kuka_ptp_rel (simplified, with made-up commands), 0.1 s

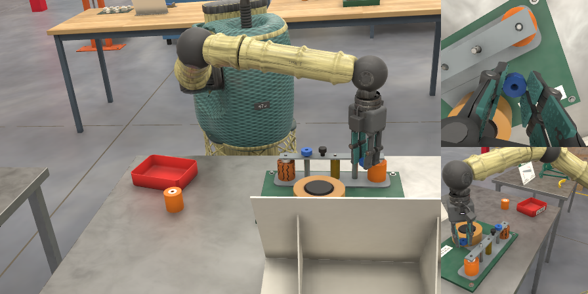R joints 118 8 66 70 -57 -83 -60, 841 102 104, -1 -1 -100, 91 40 -1, 29. Torso joints 460. Camera 1928 -448 754, -89 14 -44, 20 97 -10

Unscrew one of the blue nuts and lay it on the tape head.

PTP_REL {A1 -0.51, A2 -0.58, A3 -1.71, A4 -0.57, A5 0.80, A6 1.49, A7 7.44}
GRIP(19.1)
